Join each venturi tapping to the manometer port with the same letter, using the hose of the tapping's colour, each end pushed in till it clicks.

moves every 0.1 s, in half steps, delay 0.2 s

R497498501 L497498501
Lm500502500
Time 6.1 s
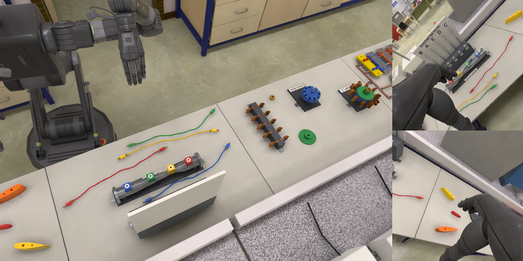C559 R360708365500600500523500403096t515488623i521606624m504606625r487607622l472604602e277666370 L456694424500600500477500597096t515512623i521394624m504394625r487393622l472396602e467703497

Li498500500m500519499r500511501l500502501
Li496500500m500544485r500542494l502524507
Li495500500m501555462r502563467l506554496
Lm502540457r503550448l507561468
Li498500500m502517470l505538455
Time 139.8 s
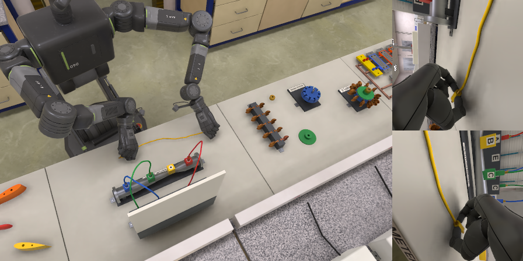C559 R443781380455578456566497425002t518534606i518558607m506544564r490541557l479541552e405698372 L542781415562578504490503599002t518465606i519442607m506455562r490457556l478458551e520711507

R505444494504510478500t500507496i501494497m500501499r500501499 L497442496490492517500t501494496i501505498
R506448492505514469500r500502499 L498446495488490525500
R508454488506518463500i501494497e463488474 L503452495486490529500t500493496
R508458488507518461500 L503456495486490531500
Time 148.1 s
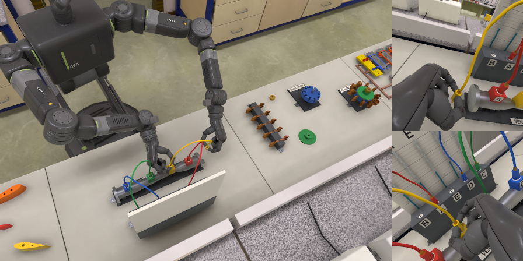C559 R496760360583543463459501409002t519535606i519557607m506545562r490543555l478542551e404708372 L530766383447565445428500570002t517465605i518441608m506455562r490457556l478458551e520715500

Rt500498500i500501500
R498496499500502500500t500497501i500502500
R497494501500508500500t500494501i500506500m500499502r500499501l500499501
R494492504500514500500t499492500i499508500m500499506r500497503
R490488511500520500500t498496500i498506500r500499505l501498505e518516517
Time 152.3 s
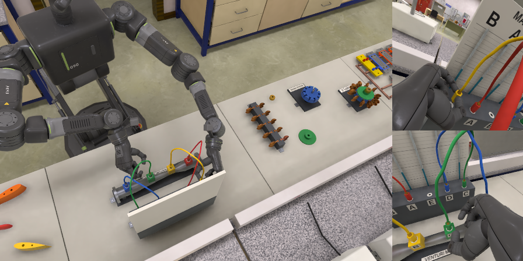C559 R469752355561579491485500401013t517527606i517567607m506544574r490540566l479539559e376689357 L521749340436538433431510572003t518466606i518442607m506455562r490457556l478458551e505729462

hold
hold
hold
L496498500509498495500
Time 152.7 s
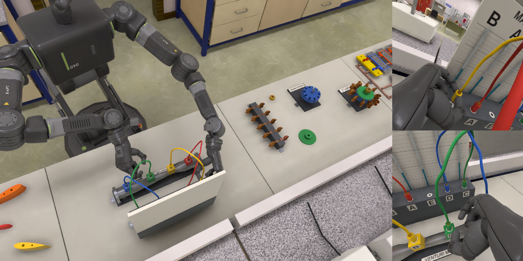C559 R470752355561579491485500401013t517527606i517567607m506544574r490540566l479539559e376689357 L521749340436538433431510572003t518466606i519442607m506455562r490457556l478458551e505729462

L495498497519496491500e513452495
L495498496526494488500
L497500496526496488500
L498504499517498492500
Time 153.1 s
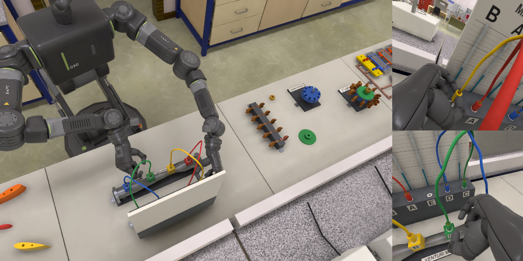C559 R470752355561579491485500401013t517527606i517567607m506544574r490540566l479539559e376689357 L521750340438546436430506571003t518466606i519442607m506455562r490457556l478458551e506726462

L497502501
L496506503
L497506501
L499508502
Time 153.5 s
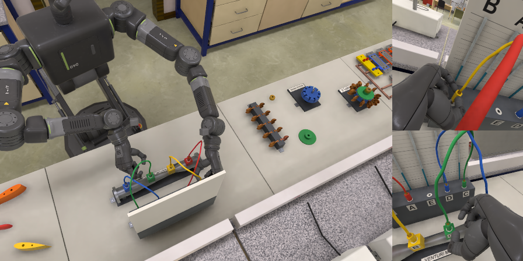C559 R470752354561579491485501401013t517527606i517567607m506544574r490540566l479539559e376689357 L521751340441554440430503571003t518466606i519442607m506455562r490457556l478458551e507718460

L497510501
L496512503t500492496
L496514503t500491495i502508496
Lt500489494i502510495
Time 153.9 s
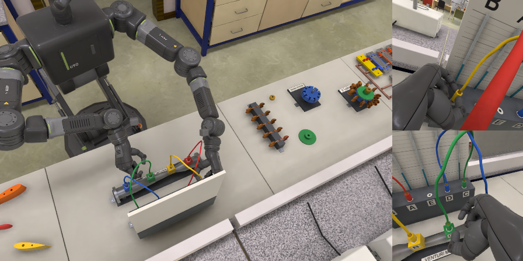C559 R469752355561579491485500401013t517527606i517567607m506544574r490540566l479539559e376689357 L521752339442554440430503571003t519466606i519442607m506455562r490457556l478458551e507719460

Lt500487494i502511494
Lt500486493i501513493
L497506501t500484491i500514492
hold
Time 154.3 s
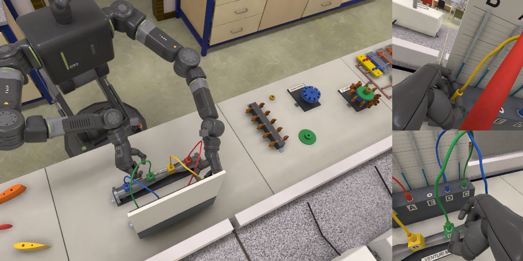C559 R469752355561579491485500401013t517527606i517567607m506544574r490540566l479539559e376689357 L521753340441554440430503571002t519466606i522443607m506455562r490457556l478458551e507720460

hold
Li500513493
Lt500488494i499511494
L497504501t500496498i500504498
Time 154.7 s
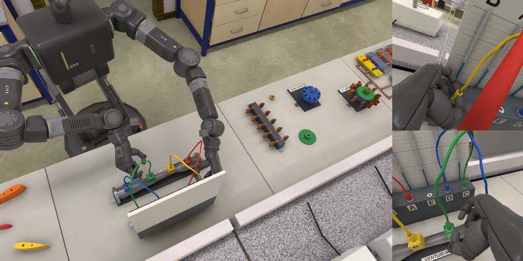C559 R469752355561579491485500401013t517527606i517567607m506544574r490540566l479539559e376689357 L521753340442554440430503571002t519466605i522443607m506455562r490457556l478458551e506720460

L496502503t501501500i503500500
L496500505t500502500
L496496503t499500500
Lt499501500i501500500
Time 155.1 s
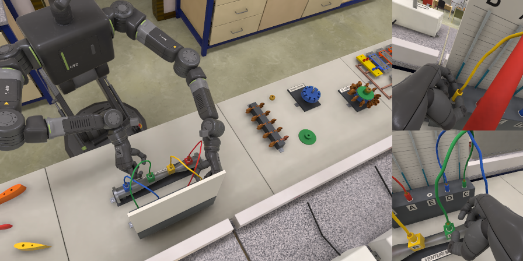C559 R470752355561579491485500401013t517527606i517567607m506544574r490540566l479539559e376689357 L521754339442554440429503571003t520467606i521442607m506455562r490457556l478458551e506720459

Lt500503500i501497500
Lt500504500
Li500497499
Lt500500499i500499500
